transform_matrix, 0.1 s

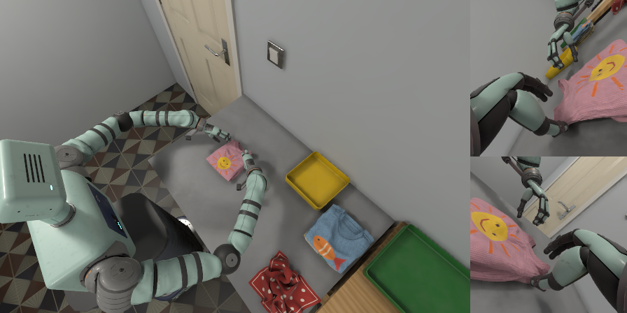R 630 -61 64, 20 41 -89, 39 80 46, 43, tips 12 12 105, 18 67 105, 3 68 106. L 619 102 62, 25 -39 -89, -48 75 -46, 49, tips 13 -9 104, 18 -70 105, 3 -70 105. Base. Camera 371 -455 983, 22 43 -88, 77 -63 -11
right matrix: -0.897 0.391 0.205 0.630 0.442 0.799 0.408 -0.061 -0.004 0.457 -0.890 0.064; gripper: 0.043; thumb: 0.012 0.012 0.105; index: 0.018 0.067 0.105; middle: 0.003 0.068 0.106
left matrix: -0.841 -0.479 0.254 0.619 -0.542 0.746 -0.387 0.102 -0.004 -0.463 -0.886 0.062; gripper: 0.049; thumb: 0.013 -0.009 0.104; index: 0.018 -0.070 0.105; middle: 0.003 -0.070 0.105
base: 0.000 0.000 0.000

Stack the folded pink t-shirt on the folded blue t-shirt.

right matrix: -0.907 0.370 0.203 0.629 0.422 0.804 0.419 -0.058 -0.009 0.466 -0.885 0.044
left matrix: -0.855 -0.454 0.250 0.620 -0.518 0.756 -0.400 0.098 -0.008 -0.472 -0.882 0.043; gripper: 0.050; thumb: 0.013 -0.008 0.104
